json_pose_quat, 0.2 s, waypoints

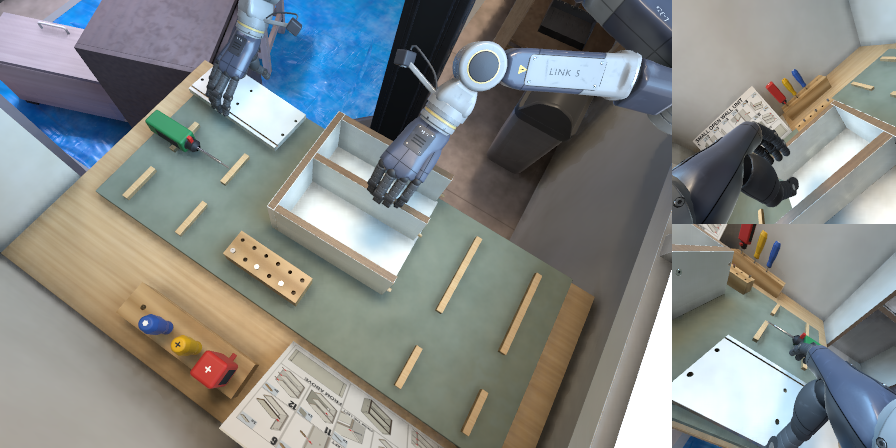R 386 -258 81, 10 8 -99, 99 -11 9, 96, tips 15 -27 114, 21 121 114, 4 122 116, -12 123 111, -29 118 91. L 494 142 228, 17 -3 -99, -97 17 -17, 33, tips 15 -23 124, 21 -71 125, 4 -71 126, -12 -72 121, -28 -74 109. Base. Camera 830 187 840, -34 -12 -93, -51 86 7
{"right": {"position": [0.386, -0.258, 0.081], "rotation": [0.003, 0.742, 0.667, 0.064], "gripper": 0.096, "thumb": [0.015, -0.027, 0.114], "index": [0.021, 0.121, 0.114], "middle": [0.004, 0.122, 0.116], "ring": [-0.012, 0.123, 0.111], "little": [-0.029, 0.118, 0.091]}, "left": {"position": [0.494, 0.142, 0.228], "rotation": [0.054, -0.641, 0.762, -0.067], "gripper": 0.033, "thumb": [0.015, -0.023, 0.124], "index": [0.021, -0.071, 0.125], "middle": [0.004, -0.071, 0.126], "ring": [-0.012, -0.072, 0.121], "little": [-0.028, -0.074, 0.109]}, "base": [0.000, 0.000, 0.000]}

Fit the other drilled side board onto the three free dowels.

{"right": {"position": [0.387, -0.258, 0.081], "thumb": [0.015, -0.029, 0.113], "index": [0.021, 0.121, 0.115], "ring": [-0.012, 0.122, 0.111], "little": [-0.029, 0.119, 0.090]}, "left": {"middle": [0.004, -0.071, 0.125]}}
